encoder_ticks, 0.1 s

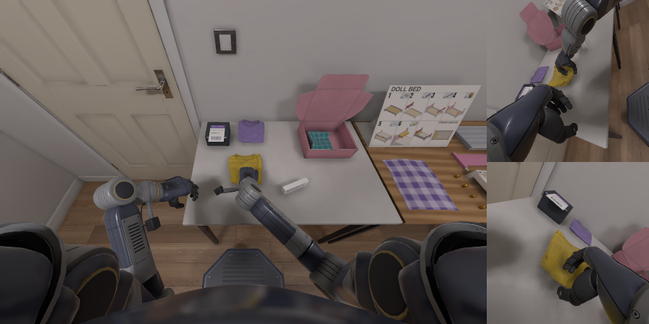R joints 16 6 -62 91 -31 -63 54, 449 -5 812, 16 0 -99, 99 -1 16, 36, tips 15 21 124, 24 72 125, 6 72 125, -10 40 65, -21 39 59. L joints -4 -8 27 125 40 -102 -59, 320 199 912, 0 0 -100, -64 77 0, 30, tips 15 -24 124, 21 -69 125, 4 -70 125, -13 -69 121, -28 -72 110. Torso joints 637. Base. Head 0 56. Camera 103 1 1486, 56 0 -83, 0 -100 0
2235,2116,1343,3085,1699,1329,2660,36,15,21,124,24,72,125,6,72,125,-10,40,65,-21,39,59,2004,1954,2357,3471,2501,891,1378,30,15,-24,124,21,-69,125,4,-70,125,-13,-69,121,-28,-72,110,637,0,0,2048,2048,2686

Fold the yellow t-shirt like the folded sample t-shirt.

2234,2113,1344,3075,1694,1339,2666,37,15,21,124,24,72,125,7,73,125,-10,40,66,-21,39,60,2004,1954,2357,3471,2501,891,1378,30,15,-24,124,21,-68,125,4,-69,125,-13,-69,121,-28,-71,109,637,0,0,2048,2048,2686
